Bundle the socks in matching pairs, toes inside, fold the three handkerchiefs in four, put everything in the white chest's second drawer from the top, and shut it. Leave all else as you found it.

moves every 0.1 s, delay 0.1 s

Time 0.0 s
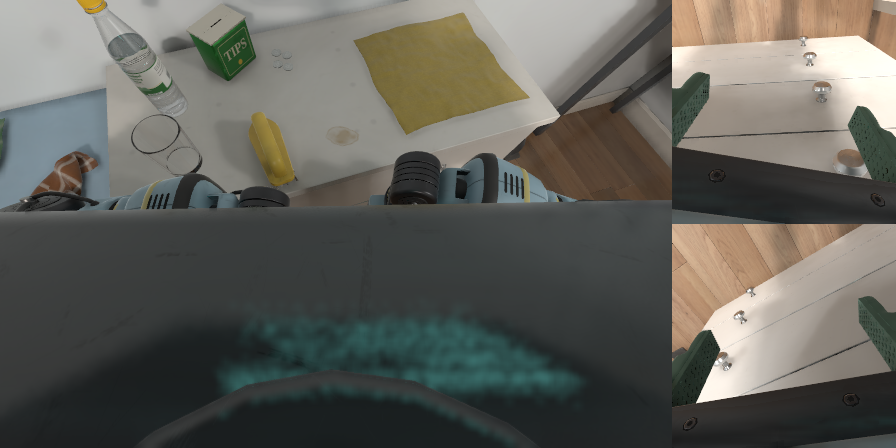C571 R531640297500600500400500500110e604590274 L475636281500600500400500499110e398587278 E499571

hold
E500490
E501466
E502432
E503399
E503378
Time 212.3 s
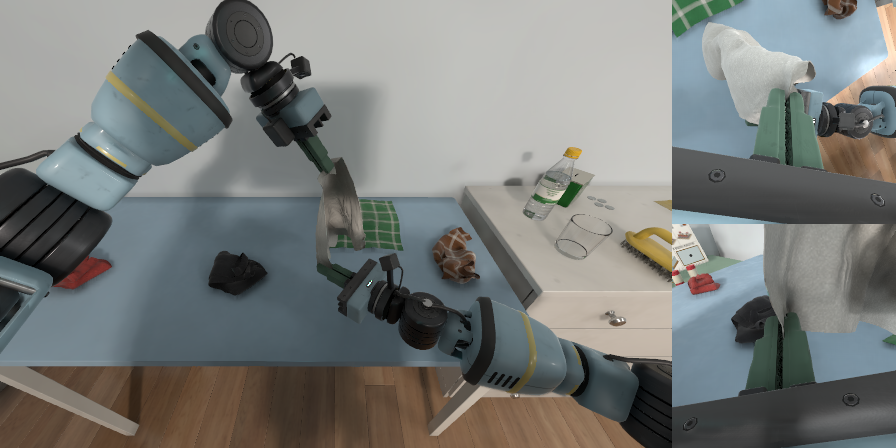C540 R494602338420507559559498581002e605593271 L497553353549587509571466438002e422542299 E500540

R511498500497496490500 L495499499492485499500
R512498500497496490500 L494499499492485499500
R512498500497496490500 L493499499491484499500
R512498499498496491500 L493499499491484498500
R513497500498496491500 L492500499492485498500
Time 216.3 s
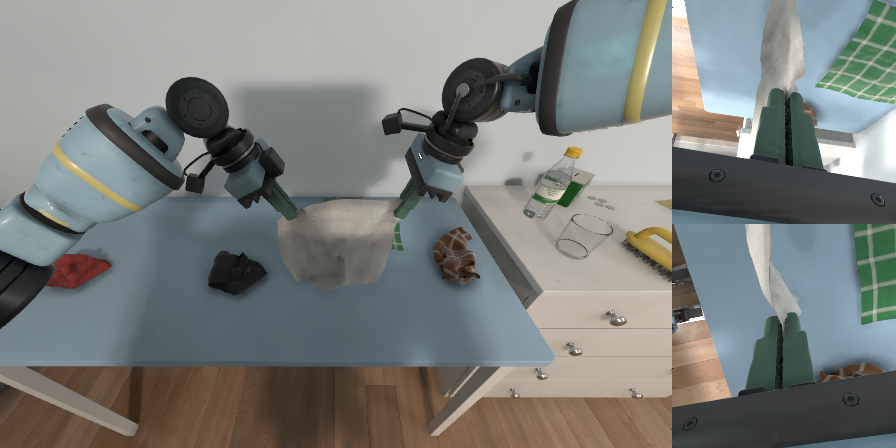C540 R530571342469595509503491600002e591497278 L481571343547588508496493600002e402555292 E500540

hold
R501499509498500498500e496508508 L501500510499501501500
R502498519497499497500e492516515 L502499520498501503500
R503498525497499496500e489520518 L503499524497501504500
R503498525497499496500e487521517 L502499524498501504500
R502497523498499496500e486521517 L502498524498501504500
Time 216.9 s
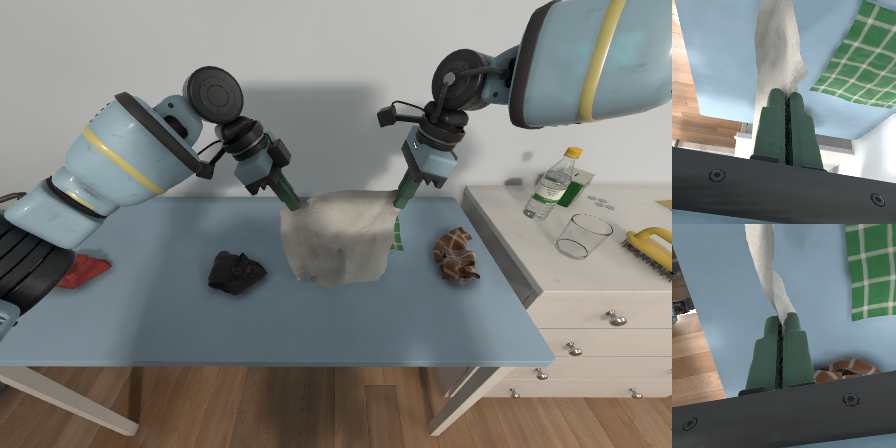C540 R531570350473596505502496600002e588502283 L482571350544590504498496600002e408552295 E500540

R502498523498499496500e483521516 L502498523498501504500
R503497523498499497500 L503497523498501503500
R503500522497499497500 L502500523498500503500
R501503518501500498500 L501503519501499502500
R500509514504501499500 L500509514504498501500
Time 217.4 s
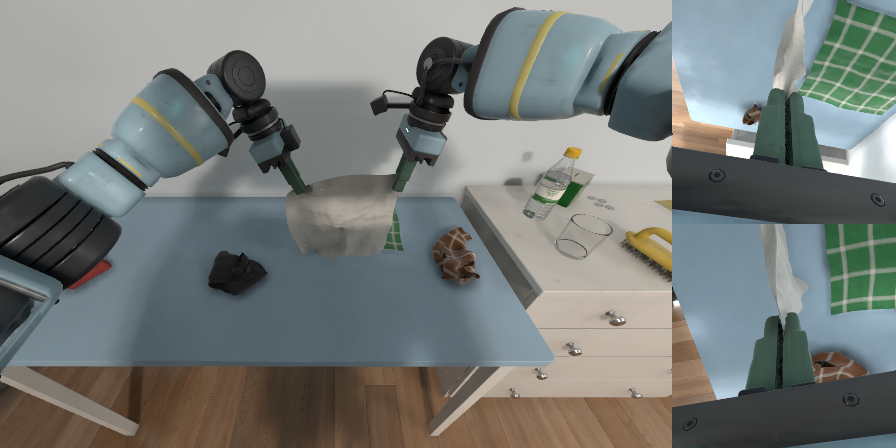C540 R532570362479598500500500600002e577513292 L483570363538592500500500600002e423545299 E500540

R500511512506501500500 L499512511506498500500
R500512510506501500500 L500512509506498500500
R501514499507502500500 L500513499506497500500
R501515487508502500500e529492491 L500515487507497500500
R501514480508501500500e531491488 L500515480507497500500
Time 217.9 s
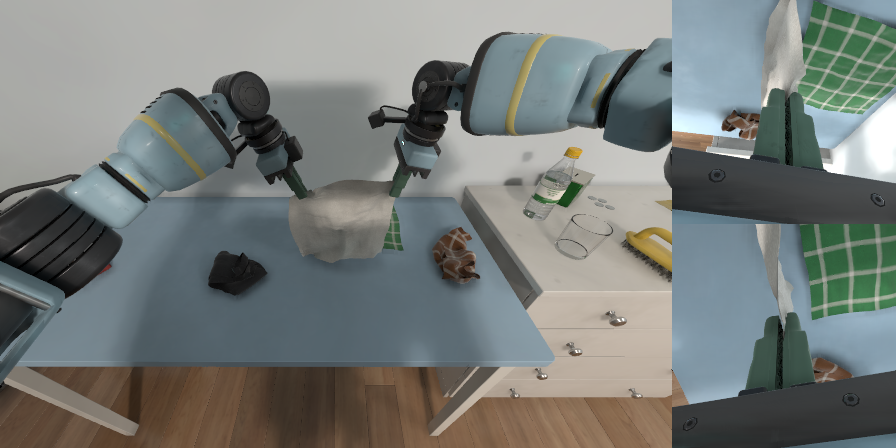C540 R533577365480597512503489599002e578515292 L483577366537592512496489599002e422548299 E500540

R500514479507501500500e527493488 L500515479507497500500
R500515481507502500500e525498490 L500516481507497500500
R500515482507502500500e523500491 L500515481506497500500
R500515481506501500500e520503493 L500516480505498500500
R500513481506501500500e516500493 L501513481505499499500
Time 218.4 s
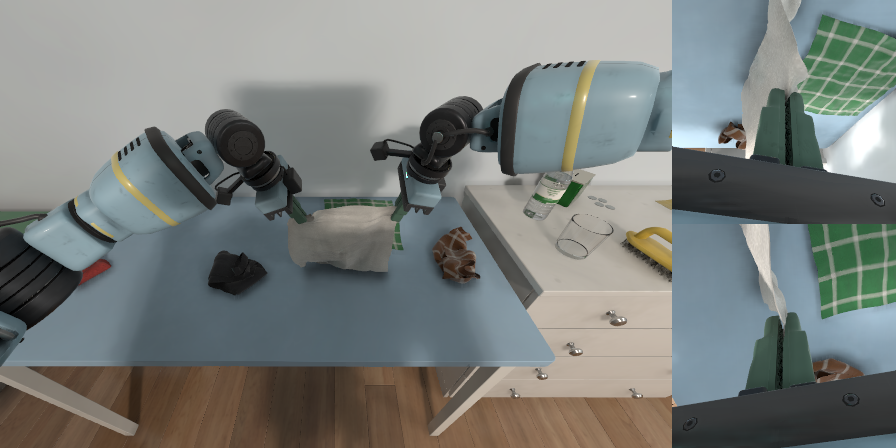C540 R533584355481595525506475597002e593512287 L483585355536590526490476597002e407558294 E500540

R501514481505501500500e513502495 L500514481504499500500
R501514482504501500500e514504495 L500514482504498500500
R500514481504500501500e515509496 L500514481504498500500
R500514481504500500500e514511497 L500514481504498500500
R500514481505501500500 L500514481504498500500
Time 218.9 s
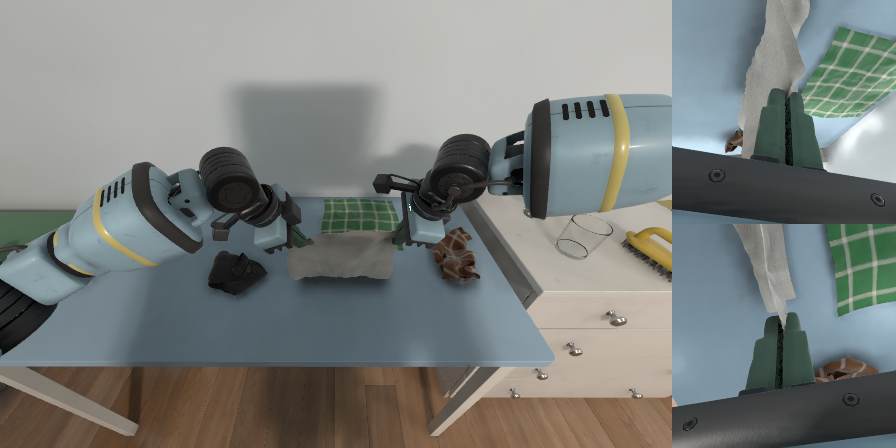C540 R532592344480592534507467594002e601514284 L483592345535587534487468594002e399563289 E500540

R500513482505501500500 L500513482504499500500
R500515481504501500500e508506498 L500515482504499500500
R501514482504501500500e511514499 L500514481504498500500
R501515480504501500500e510513499 L500514480504498500500
R501516478503501500500 L500516477503499500500
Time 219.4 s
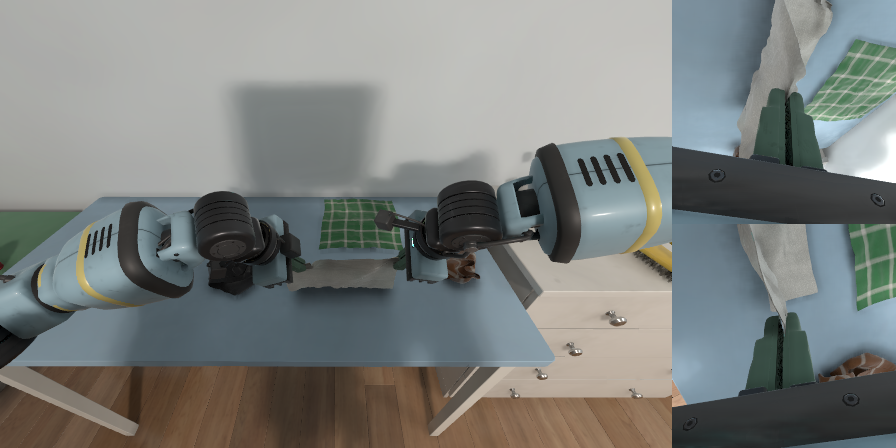C540 R533599335481589542509459591002e606518283 L483600335534584542484461591002e394569284 E500540

R500515477503501500500 L500515477503499500500
R500517477503500500500 L500516477502499500500
R500516477503500500500 L500516477502499500500e494509492
R501516477503501500500 L500516477503499500500e495509492
R500516477503501500500 L500516477503499500500
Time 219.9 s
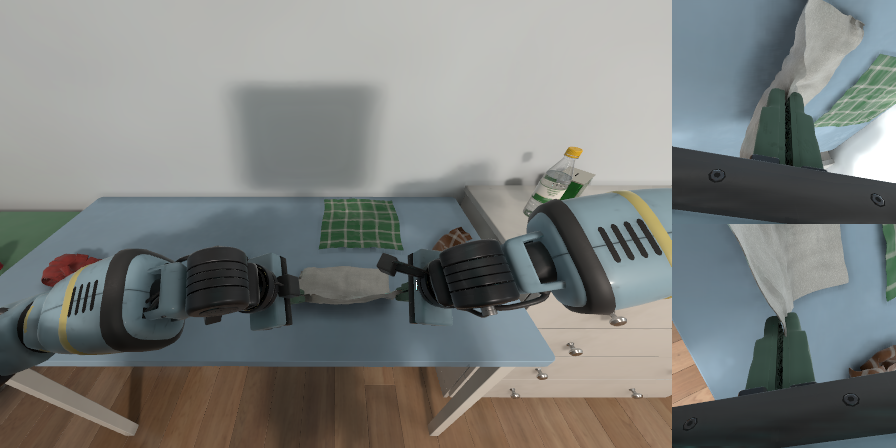C540 R532608322482586547510454588002e609524282 L483608322534582547482457588002e390575280 E500540

R500516477503500500500 L500515476502499500500
R500514478502500500500 L500514478502499500500
R500512478502501500500 L500513479502499500500
R500511479e504522501 L500512479
R500511479501500500500 L500511478501499500500
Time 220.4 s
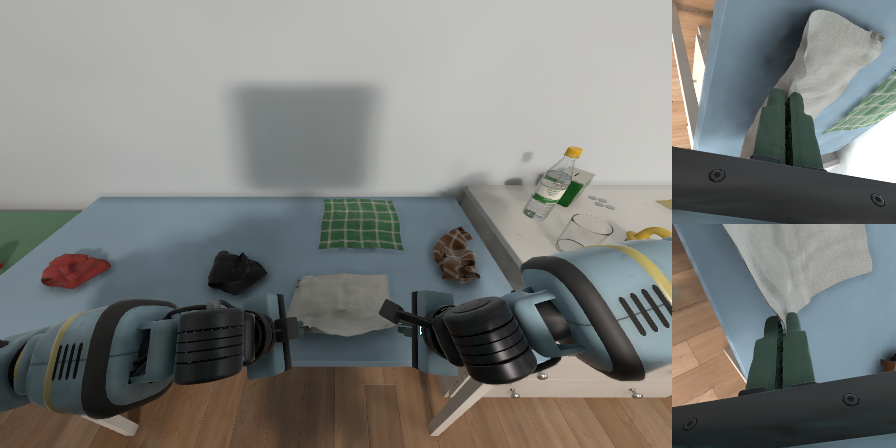C540 R532615310482584551511450586002e610533284 L483616310533580551481453586002e389581275 E500540

R500512479502500500500 L500511479502499501500
R500512480 L500511480
R500507488 L500507488501500500500
R500502496 L500503496
hold
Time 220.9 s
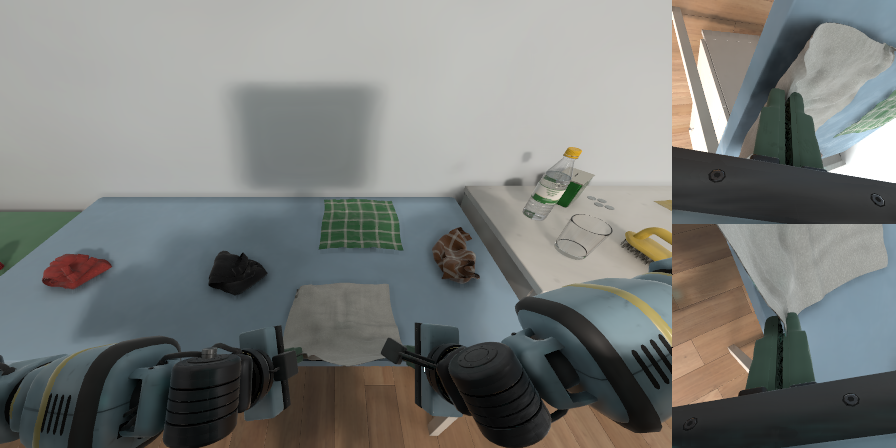C540 R533620301482583553511449585002e611543285 L483621302532579553480451585002e388587271 E500540

hold
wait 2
R500497505497500500500 L500495505497501500500
R500494510493499500500 L500491510493503500500
R500492513491498500500 L500489513491503500500
R500492513491498499500e500479498 L500490512491503500500
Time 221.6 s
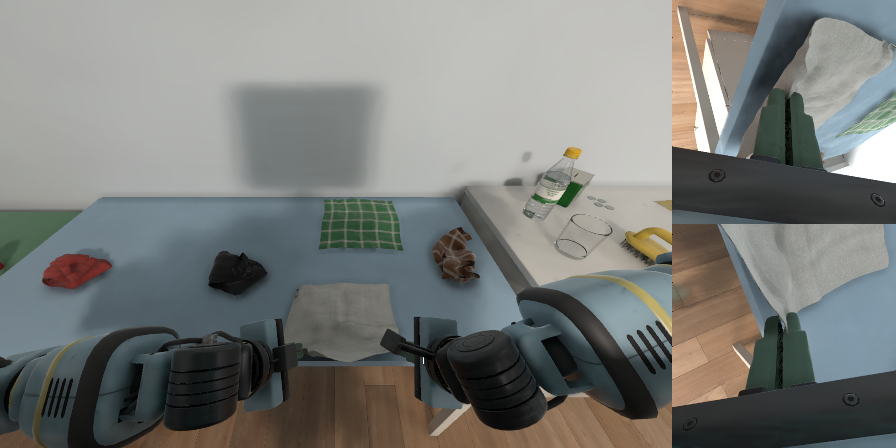C540 R533619303482586548511453588002e612540284 L483619304533581548482455588002e388584273 E500540

R499492514490498499500e495477500 L500490514491504501500
R499492516489498498500 L500491516490504502500e503483513
R499491518489498498500 L500491517489504502500
R500492518489498498500 L499492517489504501500
R499497516489498499500 L500496515490504501500
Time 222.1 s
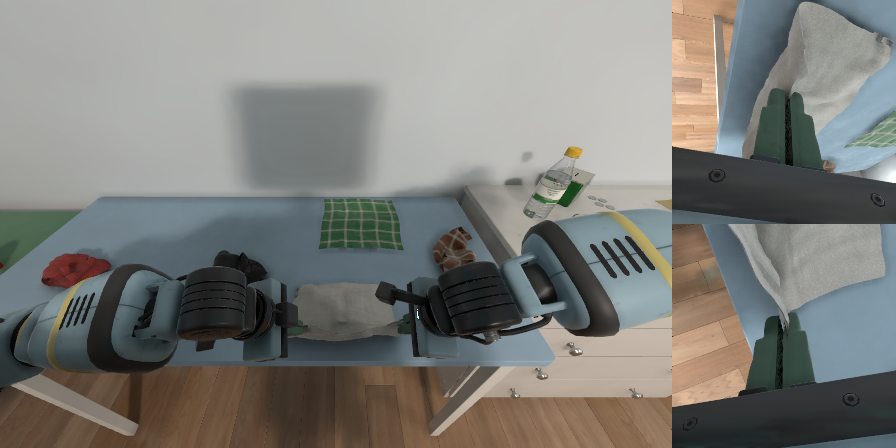C540 R532614311483594531506470595002e609528284 L483614311534589530489472595002e389575279 E500540

R499498514491498499500 L500498514491503501500
R499500513491498499500 L500500513492503501500
R500500513491499499500 L500500513492503501500
R500501514491499499500 L499500513492502501500
R500501514492498498500 L499500513492502501500
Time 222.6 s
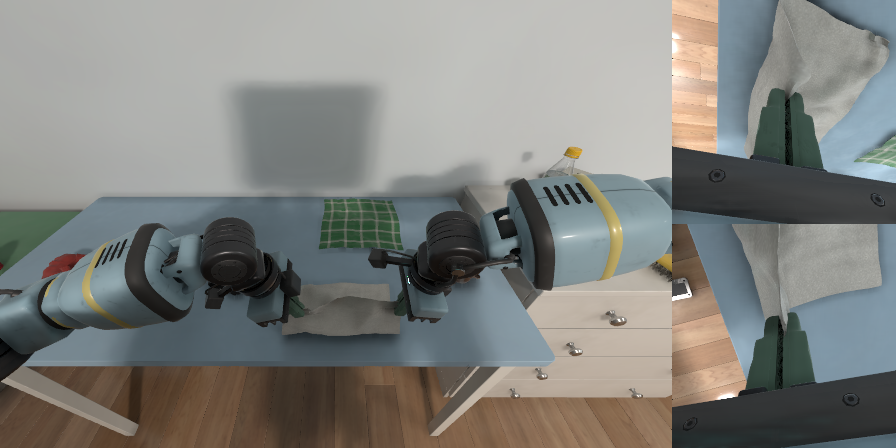C540 R532613319484598513503487599002e605527286 L483613319534593512496488599002e394572283 E500540

R499502513492498498500 L500502513492503501500
R499504513492499499500 L500505513492503502500
R499506514491499499500 L500506514492503502500
R500506514491499499500 L499506514493502501500
R499506514492499499500 L499505513493502501500
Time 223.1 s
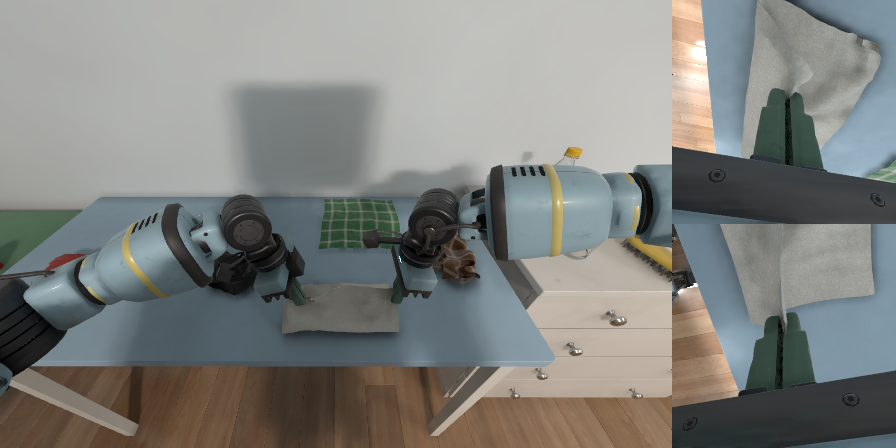C540 R532615327486599497500503600002e599532290 L483614326531595496501504600002e400571287 E500540

R499506514492499498500 L499505512492503501500
R500507512492499498500 L500507512492503501500
R499508511492499499500 L500509511493502502500
R499509511493499499500 L500509510493502502500
R500509511493499499500 L500509510493502501500
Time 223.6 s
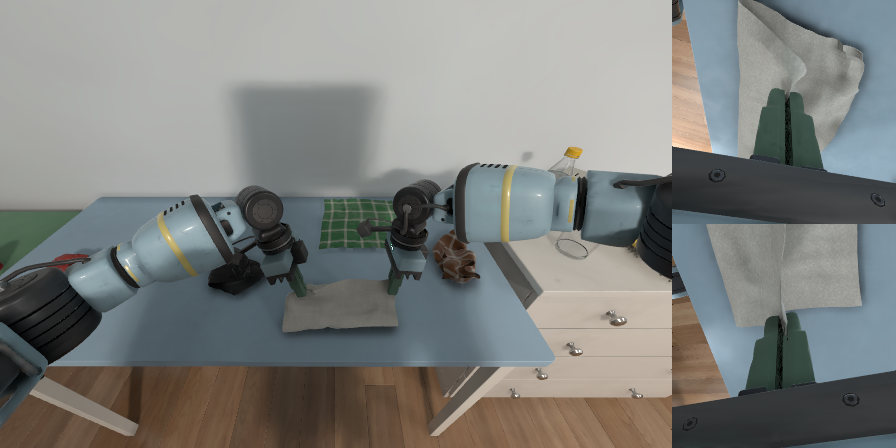C540 R532619334489598481498519598002e590539295 L482618333529594481506518598002e409571291 E500540

R500509511492499499500 L499509510493502501500
R499510511492499498500 L500509510492502501500
R499512510492499498500 L500511510492502502500
R499514510492500498500 L499514510492502502500
R500515510492500498500 L499514509492502502500
